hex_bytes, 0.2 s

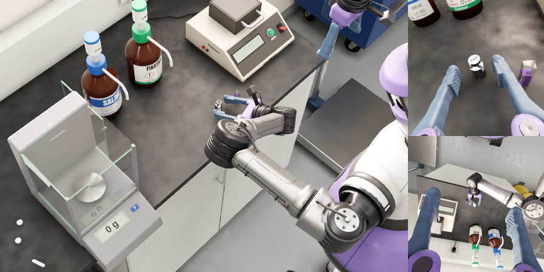R 337 1031 912, 0 100 0, -70 0 -71, 100. L 101 1511 1056, -80 37 47, 50 0 86, 48. Camera 1541, 2 85 53, 100 -3 0

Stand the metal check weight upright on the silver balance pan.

8008008008008008000007E37FC86C7F7801805EC7
